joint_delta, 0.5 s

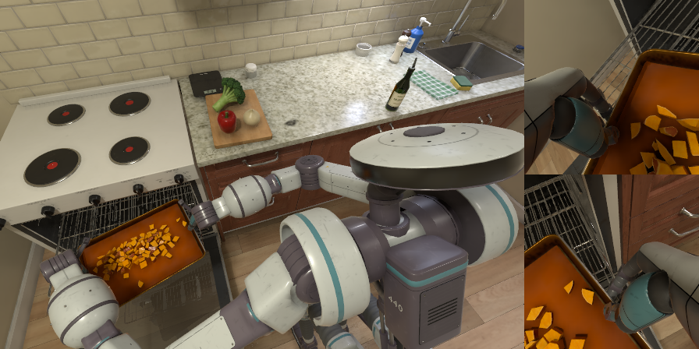R joints 97 -20 -95 80 -141 84 -22, 516 510 637, -3 64 -77, 66 -56 -50, 0, tips 24 57 150, 29 82 155, 5 72 156. L joints 6 60 39 79 46 -71 43, 432 934 628, -7 -18 -98, -36 -91 19, 0, tips 24 -60 149, 29 -84 155, 5 -69 156. Torso joints 283. Camera -22 365 1633, 58 -20 -79, -32 -95 1

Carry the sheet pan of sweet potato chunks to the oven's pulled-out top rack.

R474501515479461461572500t499506497i501489497m501490496 L626559330429493579462500t499496498i501514497m501507496
